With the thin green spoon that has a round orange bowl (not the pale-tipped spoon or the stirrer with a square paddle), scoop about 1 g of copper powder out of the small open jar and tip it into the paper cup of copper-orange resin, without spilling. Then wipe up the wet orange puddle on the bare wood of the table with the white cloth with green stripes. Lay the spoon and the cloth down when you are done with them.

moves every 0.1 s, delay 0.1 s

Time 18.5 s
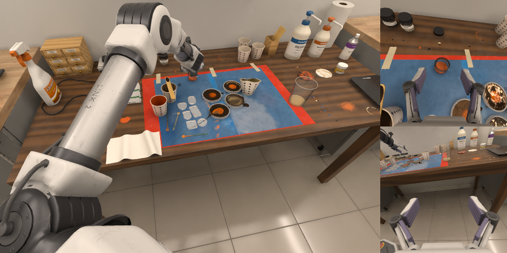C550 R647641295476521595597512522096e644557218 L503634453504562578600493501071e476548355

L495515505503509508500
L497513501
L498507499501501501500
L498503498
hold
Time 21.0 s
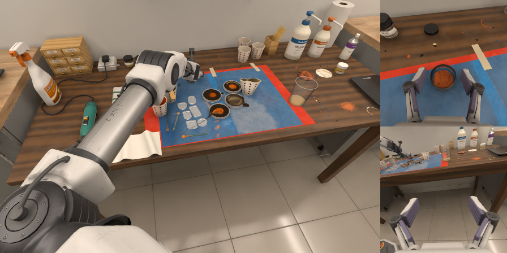C550 R647641295476521595597512522096e644557218 L504650465505560579600501493071e480575358

hold
hold
hold
hold
hold
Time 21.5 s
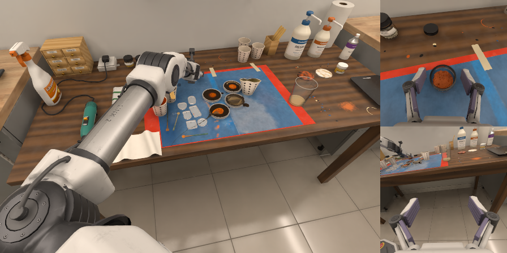C550 R647641295476521595597512522096e644557218 L504650465505560580600501493071e480575358

L497499496
hold
hold
hold
L498499496500500499471
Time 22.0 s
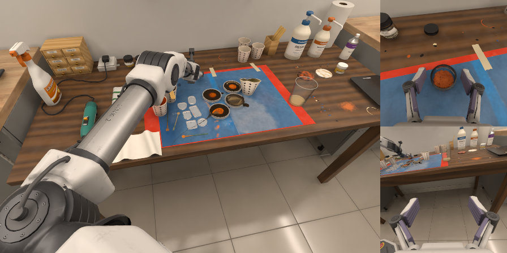C550 R647641295476521595597512522096e644557218 L504650465505560580600501493071e480575358

hold
hold
hold
L499499497
L498494496
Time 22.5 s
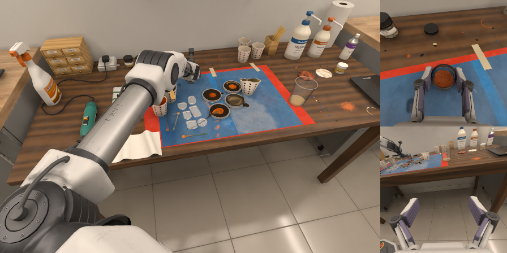C550 R647641295476521595597512522096e644557218 L504650465506560580600500493045e479574358

L497488495
L495478493
L493470490
L491462487
L488460483500499500500
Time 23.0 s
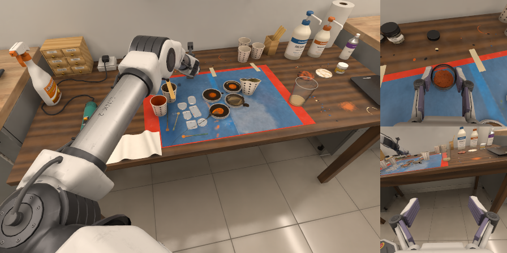C550 R647641295475521595597512523096e644557218 L502639462506560580600500493045e476560358

L483466477499496501500
L478475470499493501500
L472485462500490500500
L466493455500488500500
L463498451499487500500
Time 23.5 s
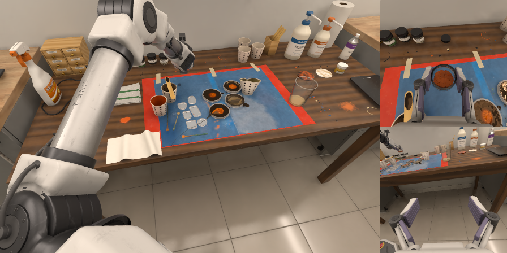C550 R647641295475521595597512523096e644557218 L491627446496560580600500505045e468538353

L461500450499486500500
L461501450499485501500
L460501449499484501500
L460501449499484501500
L460501449499485501500
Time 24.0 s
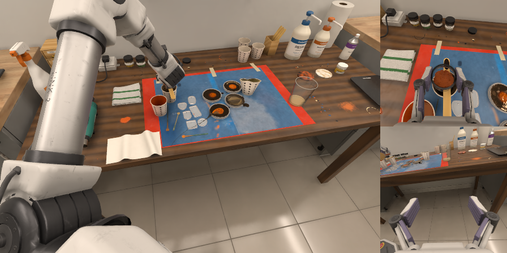C550 R648641295475521595597512523096e644557218 L472627421477560577596500529045e456527349

L461501449499485501500
L461501450500485501500
L462502451500485501500
L464505454499486501500
L468512460499488501500
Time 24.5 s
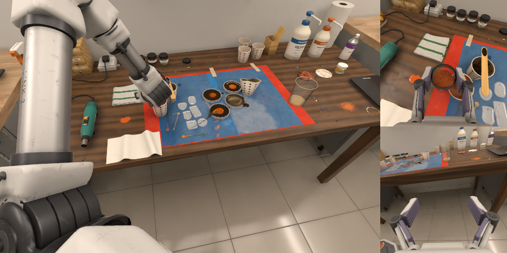C550 R648641295475521595597511523096e645557219 L453628396460560569586500551045e442524347

L473520466499491501500
L481530475499494501500
L487537483
L491537489
L493532492
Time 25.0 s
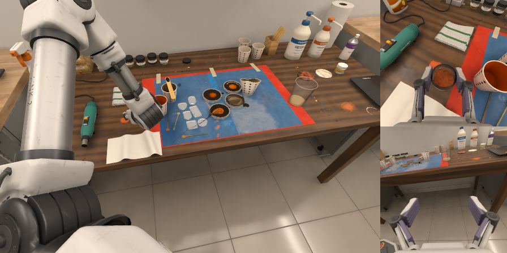C550 R648642295476521595597512522096e645557218 L444643385453560565581501558045e442537354

L496523494
L498516496
L499508498
L499504499
hold
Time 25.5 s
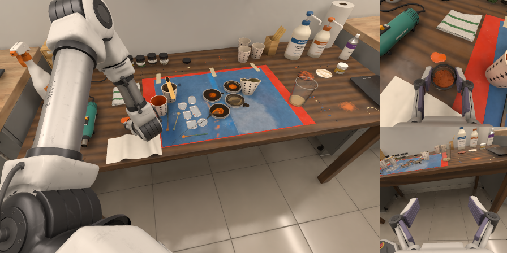C550 R648641295476521595597511522096e645557218 L443651383453560565581501558045e446543357

hold
hold
hold
hold
L499500499500500500519
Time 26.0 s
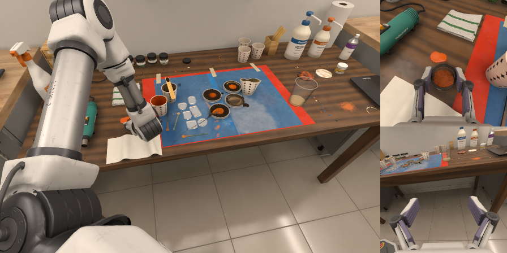C550 R648641295476521595597511522096e645557219 L443651383453560565581501558045e446543357

hold
hold
hold
L500498498
L501494496
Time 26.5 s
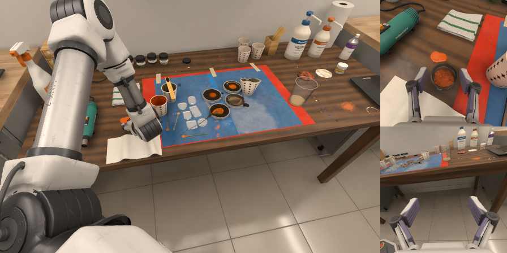C550 R648641295476521595597511522096e645557218 L443651383453560565581501558065e446543357

L505487493
L510480489
L517474487500499499490
L525469487500496499500
L533468489500492500471
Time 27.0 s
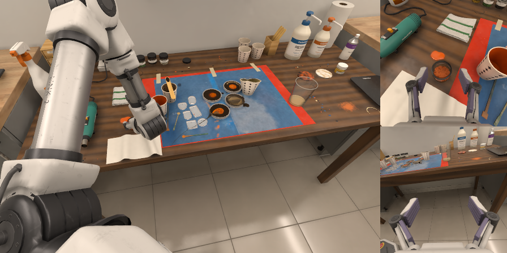C550 R648641295476521595597511522096e645557218 L451640378453561564580500560055e456532352

L540470493499487499500
L546475495499482498481
L550480496499476497500
L554488497499473496500
L557495497498471495500
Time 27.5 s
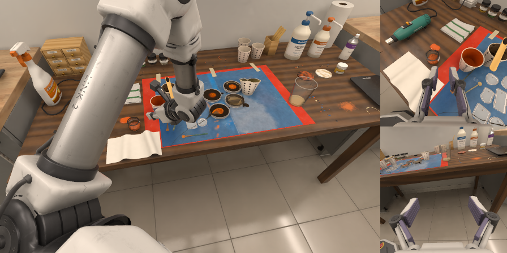C550 R647642295476521595597512522096e644557219 L474628375435562544555499584023e495520331

L558501496498471494500
L558504496498470494500
L555509496498472495500
L551517496497474495500
L543524496498478496500
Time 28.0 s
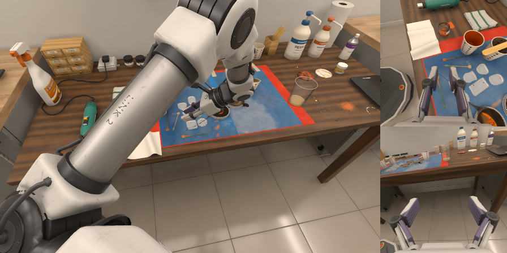C550 R647642295476521595597512522096e644557218 L503632373427568507508499600023e511534328

L533529497499482497500
L523529498499487497500
L515524499499491498500
L508515499500495498500
L502507499500498499500
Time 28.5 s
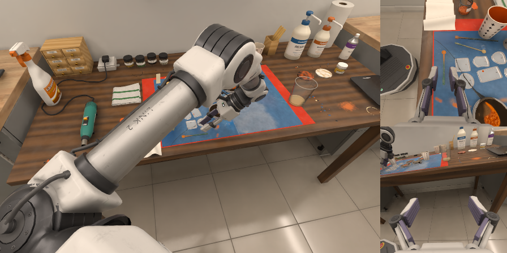C550 R647642295476521595597512522096e644557218 L515644372430570490486500599023e515551333

hold
hold
hold
hold
L499499500
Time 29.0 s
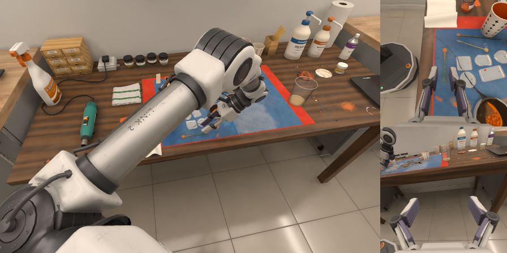C550 R647642295476521595597512522096e644557218 L515644372430571490486500599023e515552333

L499499502
L499500502
L499500501
hold
hold
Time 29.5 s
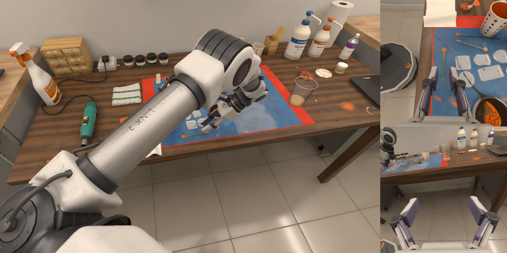C550 R647642295476521595597512522096e644557218 L515644373430571490486500599023e515553334

hold
L500504500
L501509500500500500497
L502513500
L503514499
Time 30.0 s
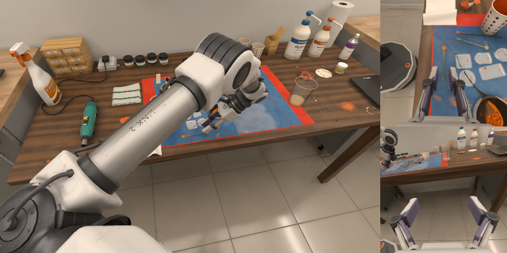C550 R647642295476521595597512522096e644557218 L516647373430570489486501599020e515556334

L502511499
L500507499
L499503500
L498502500
L498501500500500499497
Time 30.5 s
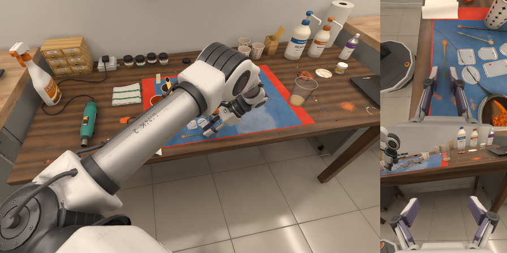C550 R647641295476521595597512522096e644557218 L517651373430570490486500599020e516559335

hold
hold
L499499499
hold
hold
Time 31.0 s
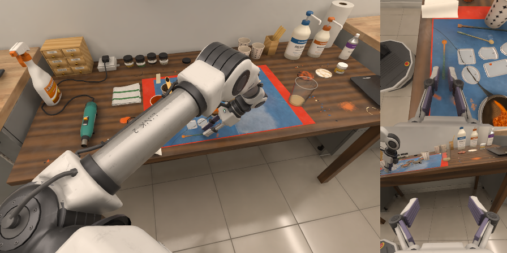C550 R647642295476521595597512522096e644557218 L517651373430571490486501599017e516559335

hold
hold
L498501499
L498502499
L499503500
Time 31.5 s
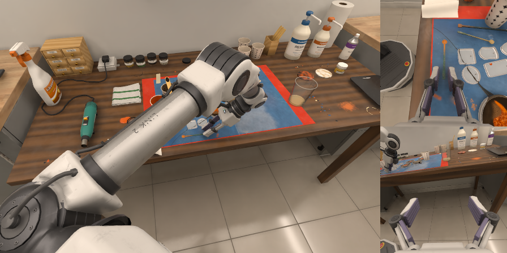C550 R647642295476521595597512522096e644557218 L517652373430571489486501599017e516560335

L499503500
L498503500
L498502499
L499499499
hold
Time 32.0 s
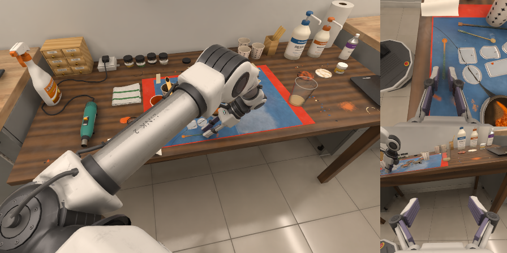C550 R647642295476521595597512522096e644557219 L517653373430571490486500599017e516561335

hold
hold
hold
hold
L498500500500500500482
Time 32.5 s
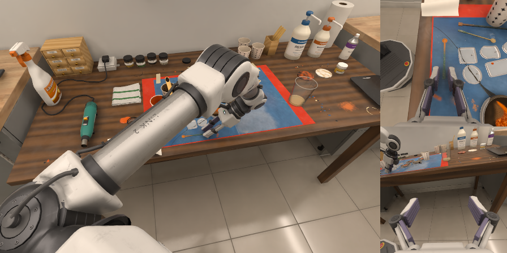C550 R647642295476521595597512522096e644557218 L517653373430571489486501599017e516560335

hold
hold
L499499499
hold
hold
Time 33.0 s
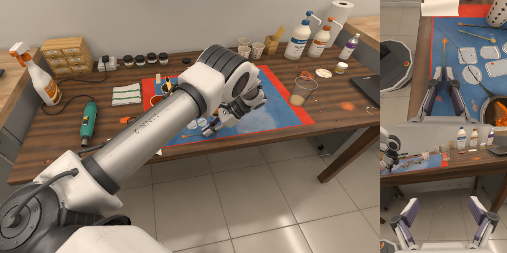C550 R647642295476521595597512522096e644557218 L517653373430571489486501599006e516561335

L499494500
L498488500
L497479499500501499500
L494471498500502498500
L488464498500505496500
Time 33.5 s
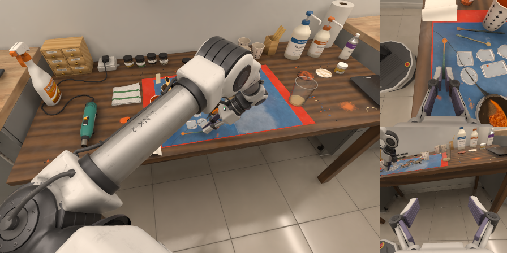C550 R647642295475521595597512523096e644557218 L516645373431572491487501599006e515552333

L480461497500508493500
L471461497499512488500
L464464497498514484500
L461471498496514481500
L459476499494515479500
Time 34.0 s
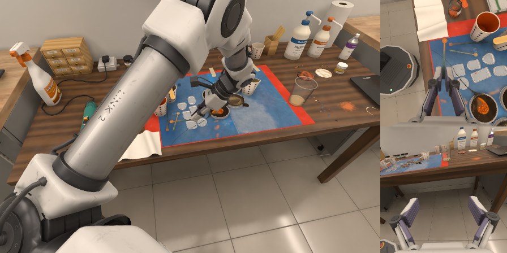C550 R647641295475521595597512523096e644557219 L502627372449586502509503600006e500521328

L457480501492515477500
L455482502491515476500
L453484503491515477500
L452486504492514477500
L451487505492514477500
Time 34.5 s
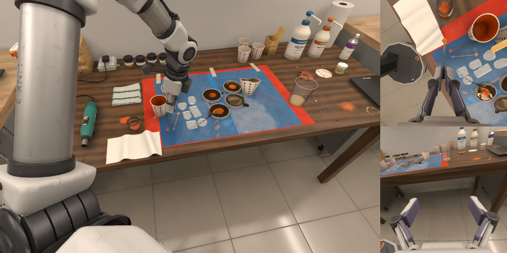C550 R648642295475521595597512523096e644557218 L480618373489599496537508593006e447508334

L449489507492515477500
L448494509491515478500
L450499510490515480500
L455504510490514483500
L461507509490513486500
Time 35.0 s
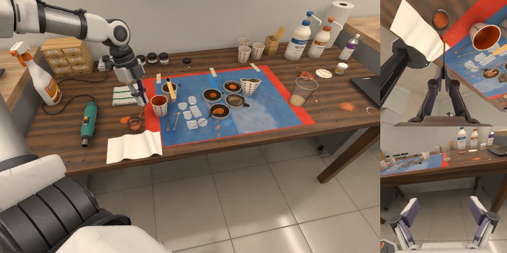C550 R648641295475521595597511523096e645557219 L456616378526594479562501578006e395537332

L472507506492509491500
L481506504494506495500
L490503502497503498500
hold
L498499498
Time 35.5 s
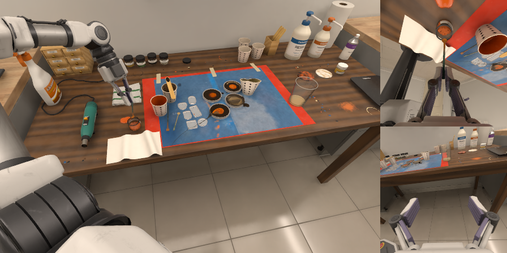C550 R648641295475521595597511523096e645557219 L447618380533589468570500572006e391544333

hold
hold
L499503499
L499508499
L499515499
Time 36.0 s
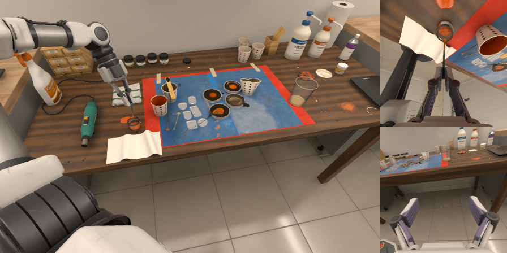C550 R648641295476521595597511522096e645557219 L447620380533589468570501572006e391545334

L500520499
L500523499501500501500
L500521498503500502500
L501516497505500504500
L502511496507500507500
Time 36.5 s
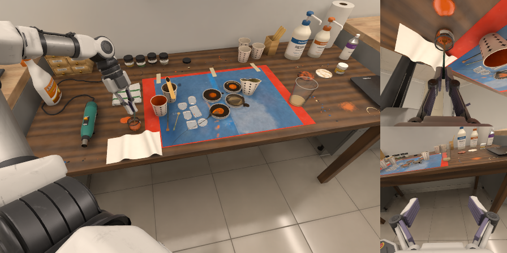C550 R648641295476521595597511522096e645557218 L447631380530591470570501572006e393547336

L502507495510500510500
L503504495511500512500
L503503495511500511500
L504502495511500511500
L505500494511500510500
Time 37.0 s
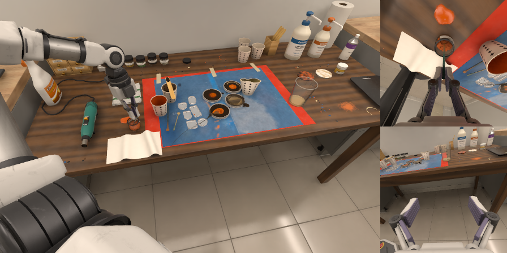C550 R648641295476521595597511522096e645557219 L449634378511599488570501572006e394543335

L505498493509500509500
L505497493509500509500
L506498492510500510500
L507498491511500511500
L508499490511500512500
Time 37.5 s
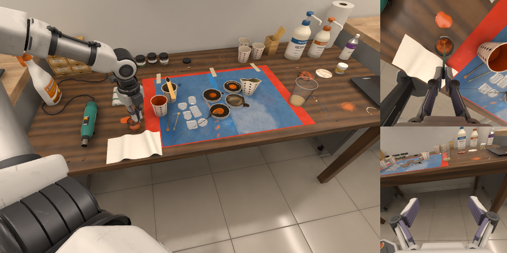C550 R648641295476521595597511522096e645557219 L453634375493600506569500572006e403533337

L509501490513500513500
L509503490514500514500
L508505490515500515500
L508506491515500516500
L507506492515500515500
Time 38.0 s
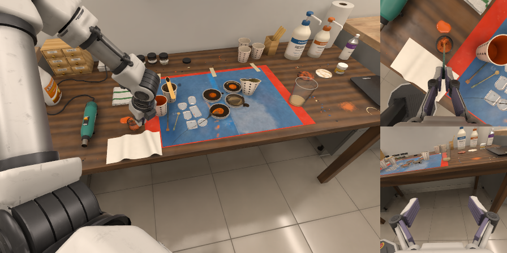C550 R648641295476521595597511522096e645557219 L457636370467589530570501572006e437519342

L507505492514500514500
L505503493513499512500
L504500495510499510500
L502499497507500507500
L500499498505500504500
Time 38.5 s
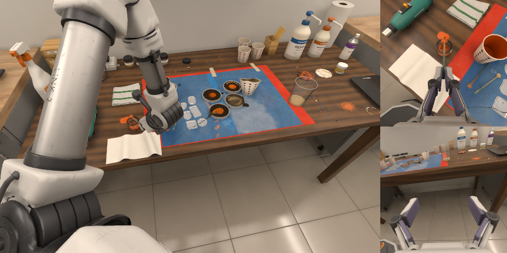C550 R648642295476521595597512522096e644557218 L460637368450573547569501572006e472520342

L499500499503500502500
hold
hold
hold
hold
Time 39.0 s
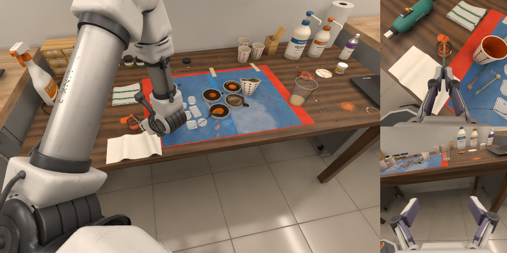C550 R648641295476521595597512522096e644557218 L460637367449571549569500572006e475521342

L500497500
L503494502
L506489504
L510487506
L515488511
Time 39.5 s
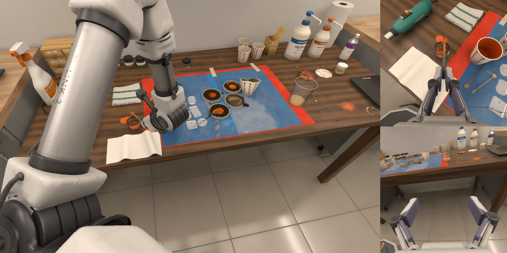C550 R648641295476521595597512522096e644557219 L463633369449571549569500572006e477518338

L519491515
L522495520
L524498522
L525499524
L525499524
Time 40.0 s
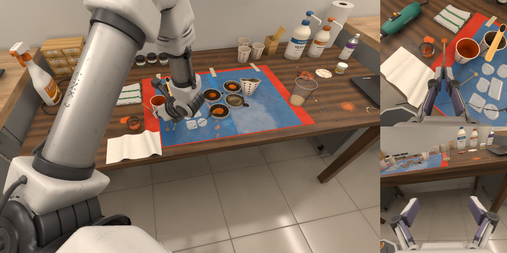C550 R648642295476521595597512522096e644557219 L475631379448570549569501572006e487518334

L523498522498500497500
L520496520496500495500
L510492515491500490500
L502488511486500485500
L495484509482501480500
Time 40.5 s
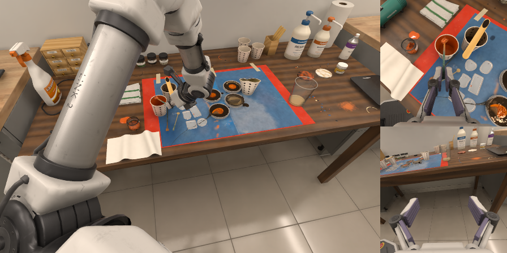C550 R647642295475521595597512522096e644557218 L483628389458582539569501573006e480516335

L491483508480501478500
L489484509479500478500
L488486510479500479500
L487487512479500479500
L486488512479501478500
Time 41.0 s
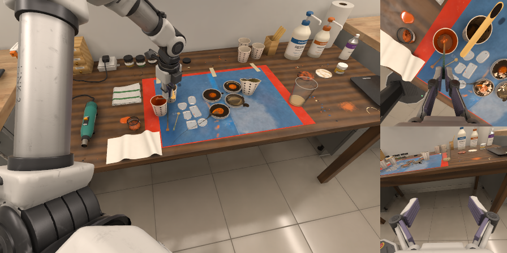C550 R648641295475521595597512523096e645557218 L478620394494600505569501572006e447516341

L485490513479501478500
L484493513480500479500
L484496514479500479500
L484498515480500479500
L485498514481501480500
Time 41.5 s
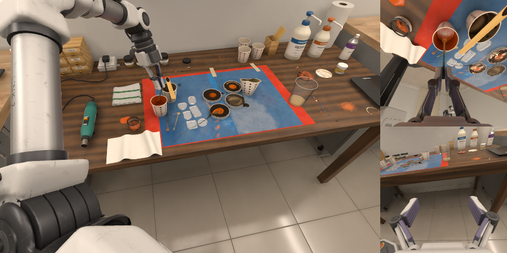C550 R648641295476521595597511522096e645557218 L470617402532590469569501572006e433533350

L486496511484501483500
L490491504489500489500
L492486496495500496500
L488484483500500502500
L481487471504500506500
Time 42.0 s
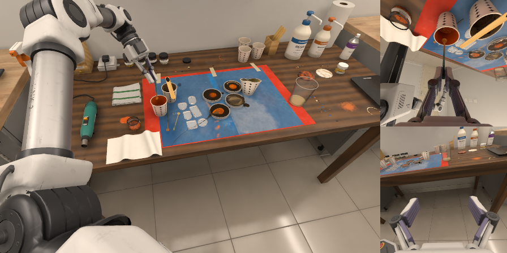C550 R648641295476521595597512522096e645557218 L464612403545578456569500572006e430541353

L473493460507500509500
L468499454509501510500
L469508458508501509500
L473516465506501507500
L481519477503501505500
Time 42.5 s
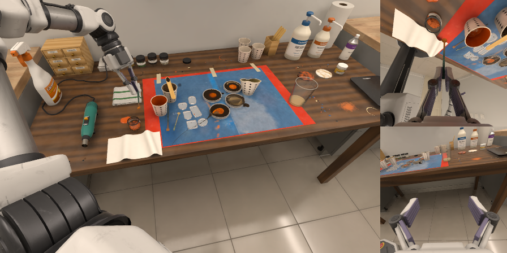C550 R648641295475521595597511523096e645557219 L450614384535588467569500572006e397538336

L488517487
L493510494
hold
hold
hold
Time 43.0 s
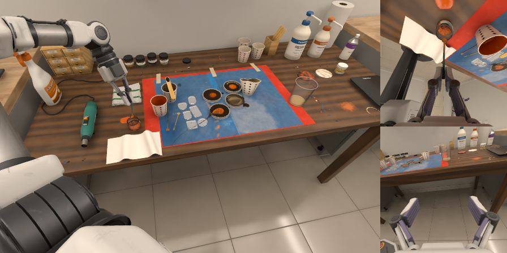C550 R648641295476521595597511522096e645557219 L447618380532589468570501572006e391544333

L500499498
L499500498
L498503498
L497507498
L495514498
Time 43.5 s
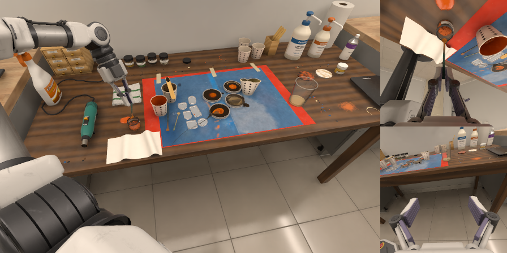C550 R648641295476521595597511522096e645557219 L447620380532589468570501572006e391545334

L495521497
L496524497501500501500
L498522498503500502500
L501517497506500505500
L503511496509500509500
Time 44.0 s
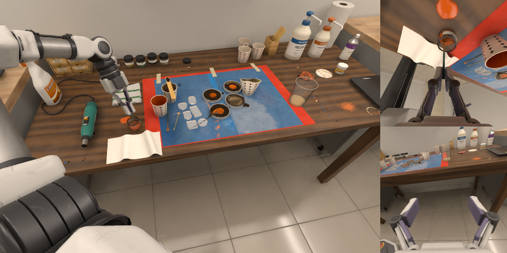C550 R648641295476521595597511522096e645557218 L445631379529591471570501572006e390549334

L505507495511500512500
L505504495512500513500
L506501494512500512500
L506500494512500511500
L507499493511500510500
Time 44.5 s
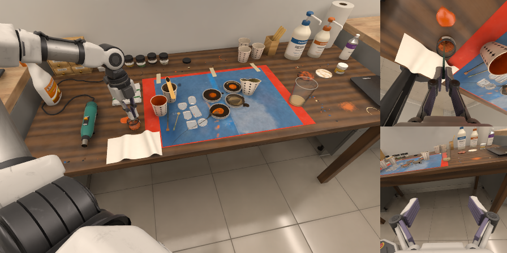C550 R648641295476521595597511522096e645557219 L448634377508599491570501572006e392544334

L508497492511500511500
L509497492512499512500
L509499491513500513500
L510501491514500514500
L510502490514500515500
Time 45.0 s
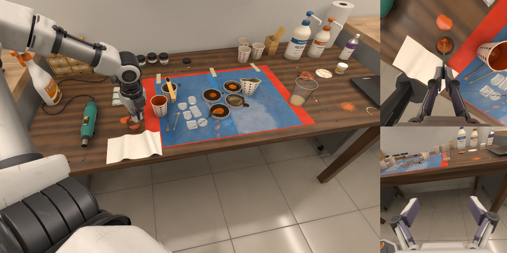C550 R648641295476521595597511522096e645557219 L453634374486598513569501572006e409529338

L510505490515500516500
L509506491516500516500
L508507491516500516500
L507505492515499515500
L506503493513499513500
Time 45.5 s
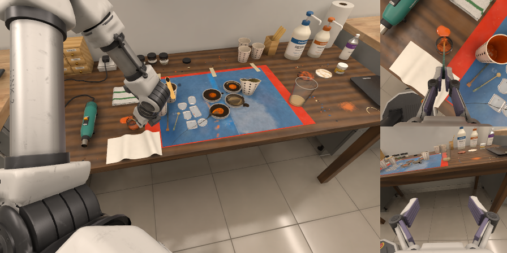C550 R648642295476521595597512522096e644557219 L458637369459583538569501572006e452519343

L504501494511500510500
L502499496508500507500
L500499498506500505500
hold
L499500499
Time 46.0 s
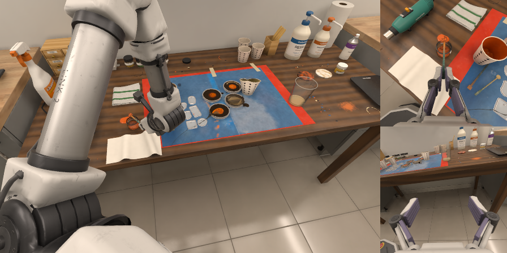C550 R648641295476521595597512522096e644557218 L459637368449571549569500572006e473521342

hold
hold
hold
L501497501
L503494502
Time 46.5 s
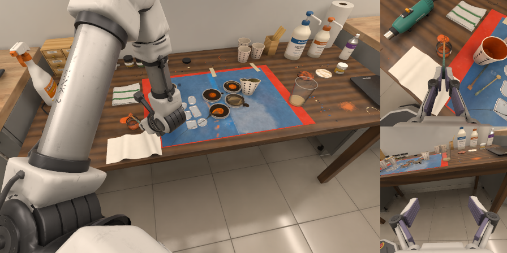C550 R648641295476521595597512522096e644557218 L460637368449571549569500572006e474521342

L506490504
L510488506
L514488510
L518491514
L522494518
